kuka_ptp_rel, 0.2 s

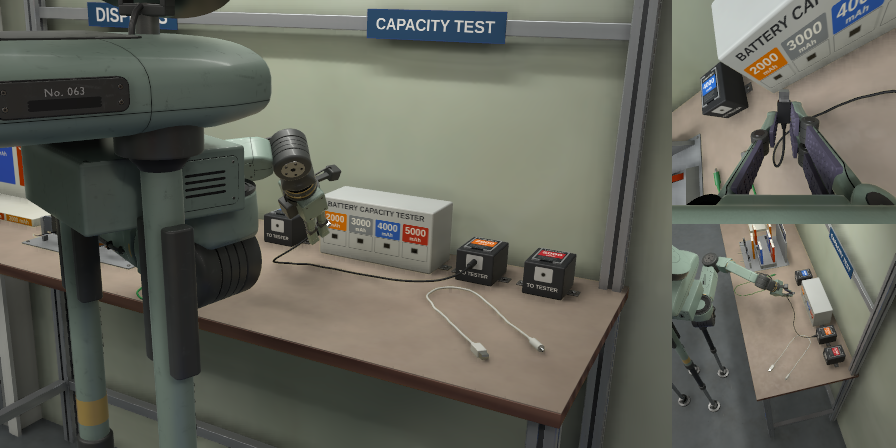R joints -102 95 78 131 117 80 -27, 642 309 934, 53 40 -75, 5 -90 -44, 15. Torso joints 618. Base. Camera -248 -858 1375, 60 75 -28, 78 -63 2

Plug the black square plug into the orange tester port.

PTP_REL {A1 2.81, A2 0.53, A3 -0.83, A4 -5.34, A5 -6.76, A6 2.60, A7 -0.30}
GRIP(0.1)
